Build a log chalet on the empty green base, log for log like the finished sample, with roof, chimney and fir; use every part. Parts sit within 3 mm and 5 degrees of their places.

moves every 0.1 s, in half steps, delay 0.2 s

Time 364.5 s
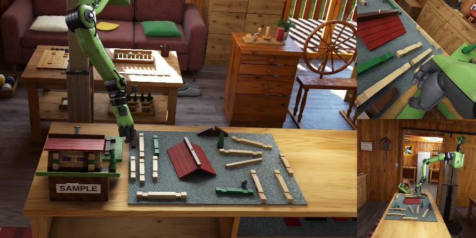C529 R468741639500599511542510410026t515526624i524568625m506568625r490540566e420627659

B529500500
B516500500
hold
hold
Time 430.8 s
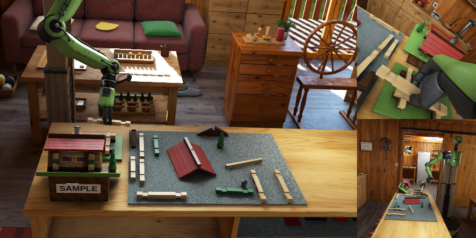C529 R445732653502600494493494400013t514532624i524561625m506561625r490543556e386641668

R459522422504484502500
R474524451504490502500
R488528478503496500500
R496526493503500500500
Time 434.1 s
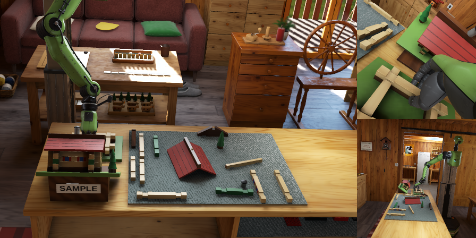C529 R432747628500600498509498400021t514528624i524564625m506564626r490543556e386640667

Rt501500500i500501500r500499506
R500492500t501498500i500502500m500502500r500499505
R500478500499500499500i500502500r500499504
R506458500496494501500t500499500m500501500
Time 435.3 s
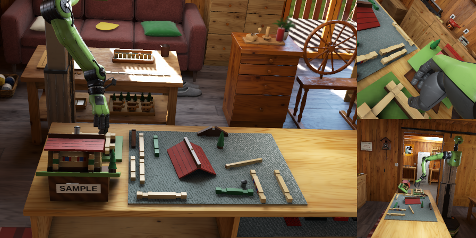C529 R441729631494600495539497408026t515526624i524567625m506568625r490540566e396618654

R500500500500500500500
hold
B503500500
B511500500
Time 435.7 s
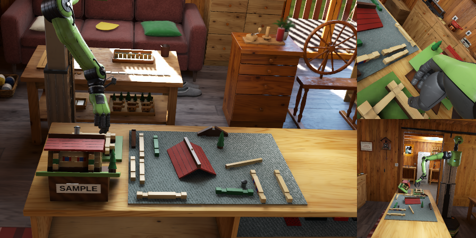C529 R441728631493600495540498408026t515526624i524567625m506568625r490540566e397617653

B524500500
B537500500
B548500501
B556500501
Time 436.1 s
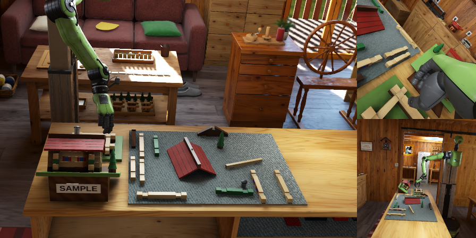C529 R445728632494600495540498408026t515526624i524567625m506568625r490540566e402617653

B562500501
B566500500
B567500500
B564500500
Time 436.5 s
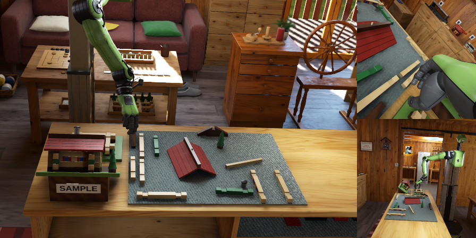C529 R468728634493600495540498409026t515526624i524567625m506568625r490540566e424617655

B559500501
B552500501
B543500501
B531500500
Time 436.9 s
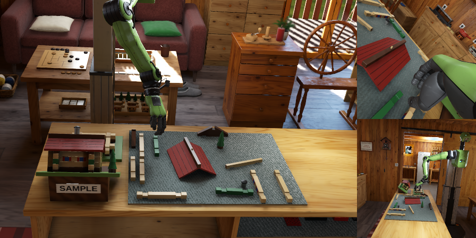C529 R499728637493600495540498409026t515526624i524567625m506568625r490540566e451617658

B518500500
hold
hold
hold
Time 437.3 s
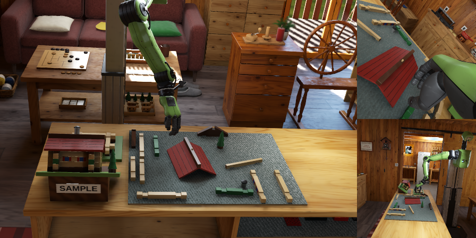C529 R510728638493600495541498409026t515526624i524567625m506568625r490540566e465617659

hold
hold
R501508501504490504500
R496516504510480508500
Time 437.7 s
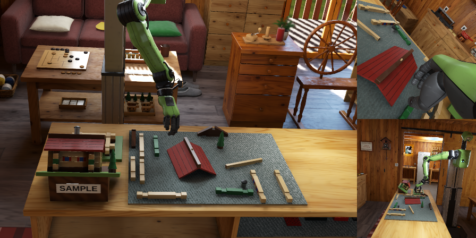C529 R509728638493600495541498409026t515526624i524567625m506568625r490540566e465617659

R488524508512466511500
R485530511516454512500
R484534512518444511500
R482530513517438509500
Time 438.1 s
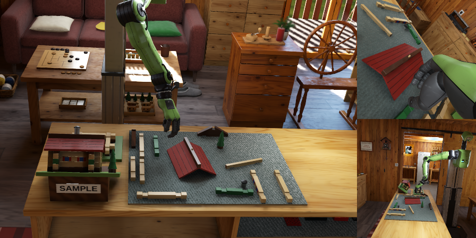C529 R508732639488599500556507418026t515526624i524567625m506568625r490540566e464618659

R478526515515434505500
R475520514513434499500
R474516516512434495500
R475510517509434489500
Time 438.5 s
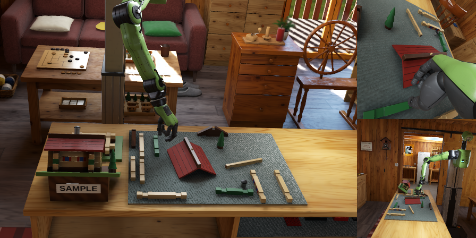C529 R503738642481598504586519452026t515526624i524567625m506568625r490540566e460621661

R475508517505438485500
R477506516501446483500
R480508513497462484500
R487510509496476487500
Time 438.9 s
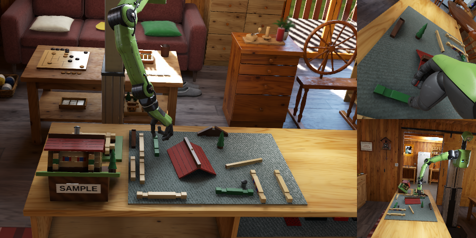C529 R498740645488599501599512496026t515526624i524567625m506568625r490540566e456625664

R494508505
hold
R500500500500500500500
hold
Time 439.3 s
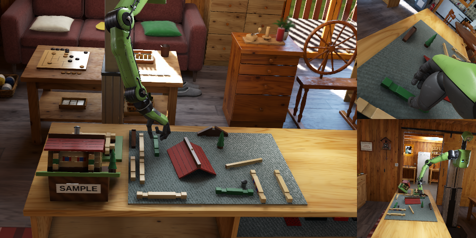C529 R496742647496600498599505511026t515526624i524567625m506568625r490540566e453629668

hold
R500514503494500497500
R498530504489502497500
R498538504486502494500
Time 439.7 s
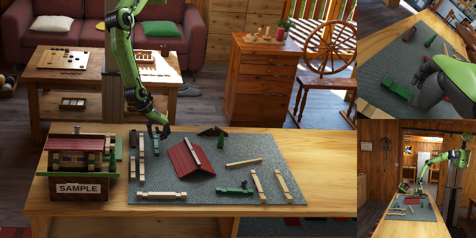C529 R496742646496600498599504512026t515526624i524567625m506568625r490540566e453629668

R500538503486502494500
R500532500490502495500
R500524500492500497500
R500512500496500498500
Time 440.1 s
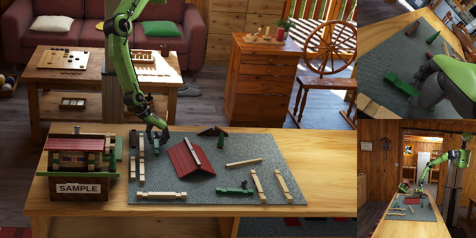C529 R496749647499599490599502510026t515526624i524567625m506568625r490540566e450637673

hold
hold
Rt500504500i500496500m500495500
Rt500505500i500495500
Rt500505500i500495500m500495500
